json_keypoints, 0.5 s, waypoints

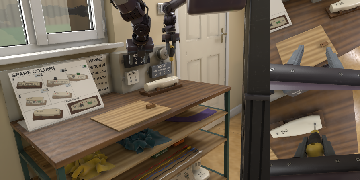R 345 -653 992, 1 -1 -100, -69 -73 0, 33. L 379 -80 1027, 33 -57 -75, -86 -50 0, 55. Base. Camera 17 939 1182, 34 -90 -26, -94 -33 -8
{"right": {"points": [343.3, -651.8, 1112.5, 363.1, -633.8, 992.6, 327.0, -672.0, 992.4]}, "left": {"points": [338.9, -12.0, 1117.1, 346.8, -99.1, 1026.9, 411.3, -61.6, 1027.2]}, "base": [0.0, 0.0, 0.000]}

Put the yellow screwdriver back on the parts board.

{"right": {"points": [343.4, -651.2, 1122.0, 352.0, -644.7, 1002.1, 338.0, -659.8, 1002.0]}, "left": {"points": [338.8, -11.8, 1117.0, 346.8, -99.0, 1026.8, 411.2, -61.5, 1027.1]}, "base": [-0.2, -0.1, 0.000]}
